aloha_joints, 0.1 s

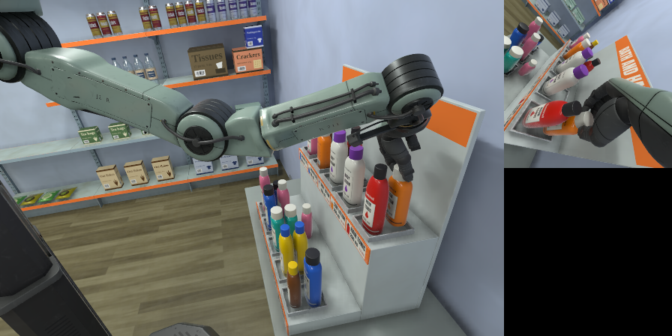R joints 62 58 49 39 -90 -98, 550 -606 408, 21 -30 -93, 82 57 0, 26, tips 19 32 148, 31 78 150, 8 76 149, -13 49 71. Torso joints 840. Base. Camera -33 -722 748, 60 62 -50, 66 -74 -12
[1.081, 1.017, 0.855, 0.686, -1.577, -1.706, 0.22, 0.019, 0.032, 0.148, 0.031, 0.078, 0.150, 0.008, 0.076, 0.149, -0.013, 0.049, 0.071, 0.840, 0.000, 0.000, 0.000]

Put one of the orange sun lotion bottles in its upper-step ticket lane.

[1.050, 1.024, 0.877, 0.676, -1.581, -1.666, 0.09, 0.022, 0.061, 0.138, 0.028, 0.062, 0.145, 0.007, 0.062, 0.143, -0.013, 0.050, 0.068, 0.840, 0.000, 0.000, -0.001]
